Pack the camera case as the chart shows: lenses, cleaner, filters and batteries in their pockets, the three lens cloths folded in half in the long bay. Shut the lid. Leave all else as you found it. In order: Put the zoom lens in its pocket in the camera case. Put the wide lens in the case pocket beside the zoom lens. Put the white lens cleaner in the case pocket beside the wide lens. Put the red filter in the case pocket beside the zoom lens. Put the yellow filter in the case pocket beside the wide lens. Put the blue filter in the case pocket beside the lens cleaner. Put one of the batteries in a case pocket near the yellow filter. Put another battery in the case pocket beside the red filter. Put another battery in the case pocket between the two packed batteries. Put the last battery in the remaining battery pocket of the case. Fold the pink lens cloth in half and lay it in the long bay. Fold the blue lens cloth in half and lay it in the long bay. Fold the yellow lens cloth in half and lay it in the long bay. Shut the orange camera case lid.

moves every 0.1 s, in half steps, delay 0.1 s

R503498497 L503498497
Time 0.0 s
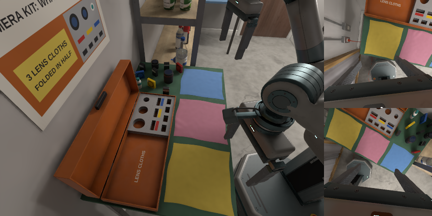C550 R567587406500600500481500598128e634547452 L557615306500600500481500598128e619562249

R503498500
R501502504500502503500
R498506517499502508500e514504514
R495512529498504514500e528506526
R493518542496506521500e543510540
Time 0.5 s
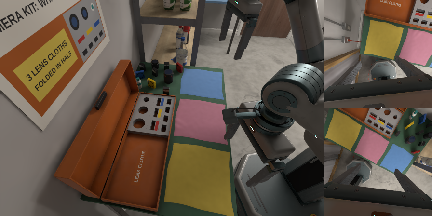C550 R567588407498600500482500598128e634548453 L557615305500600500481500598128e619562249

R490526554494506525500e554516551
R488534561493506529500e564522561
R486542565492504532500e571530569
R487548564491502533500e574538574
